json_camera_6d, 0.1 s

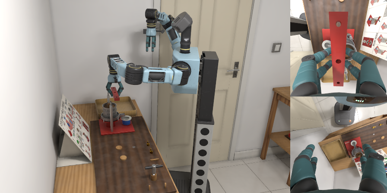R 40 -333 1862, -1 92 40, -13 40 -91, 112, tips 19 -66 131, 19 66 131, -19 66 131, -19 -66 131. L -193 -22 1762, 0 92 39, -98 8 -20, 25, tips 19 20 130, 19 -21 131, -19 -21 131, -19 21 131. Base. Camera 967, 1 -92 -40
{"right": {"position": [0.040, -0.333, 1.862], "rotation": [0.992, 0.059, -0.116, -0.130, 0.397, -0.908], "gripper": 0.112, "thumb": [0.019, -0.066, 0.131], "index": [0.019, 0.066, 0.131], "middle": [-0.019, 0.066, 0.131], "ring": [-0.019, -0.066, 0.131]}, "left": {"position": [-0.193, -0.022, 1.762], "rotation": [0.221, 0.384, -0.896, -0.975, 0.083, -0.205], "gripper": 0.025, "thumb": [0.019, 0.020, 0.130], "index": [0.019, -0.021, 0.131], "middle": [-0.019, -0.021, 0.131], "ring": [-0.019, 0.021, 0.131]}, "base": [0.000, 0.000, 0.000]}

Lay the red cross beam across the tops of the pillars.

{"right": {"position": [0.040, -0.333, 1.862], "rotation": [0.992, 0.058, -0.116, -0.130, 0.397, -0.909], "gripper": 0.112, "thumb": [0.019, -0.066, 0.131], "index": [0.019, 0.066, 0.131], "middle": [-0.019, 0.066, 0.131], "ring": [-0.019, -0.066, 0.131]}, "left": {"position": [-0.199, -0.025, 1.773], "rotation": [0.221, 0.392, -0.893, -0.975, 0.077, -0.207], "gripper": 0.010, "thumb": [0.019, -0.004, 0.118], "index": [0.019, 0.017, 0.109], "middle": [-0.019, 0.017, 0.109], "ring": [-0.019, -0.016, 0.110]}, "base": [0.000, 0.000, 0.000]}
